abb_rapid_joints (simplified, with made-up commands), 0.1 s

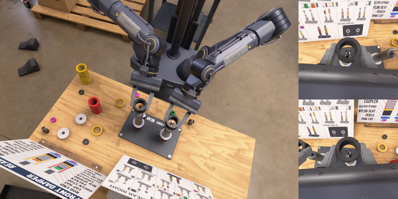R joints 2 29 60 97 -77 66 68, 513 -1 271, 71 10 -70, 14 -99 0, 51. L joints 22 7 47 109 -56 37 45, 513 139 244, 71 -10 -69, -14 -99 0, 52. Torso joints 374. Base. Camera 799 99 916, -45 -11 -89, -39 92 8
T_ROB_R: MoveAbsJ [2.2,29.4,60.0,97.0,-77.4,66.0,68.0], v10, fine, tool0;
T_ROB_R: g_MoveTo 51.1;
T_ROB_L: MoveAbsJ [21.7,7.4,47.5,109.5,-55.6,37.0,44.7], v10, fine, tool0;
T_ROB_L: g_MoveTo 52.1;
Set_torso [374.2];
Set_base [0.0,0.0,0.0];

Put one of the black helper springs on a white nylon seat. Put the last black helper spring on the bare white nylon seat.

T_ROB_R: MoveAbsJ [3.0,31.3,57.7,103.0,-82.6,62.2,74.7], v300, fine, tool0;
T_ROB_R: g_MoveTo 41.3;
T_ROB_L: MoveAbsJ [20.2,10.5,44.0,114.9,-67.2,32.4,55.8], v300, fine, tool0;
T_ROB_L: g_MoveTo 41.1;
Set_base [0.1,0.0,0.0];
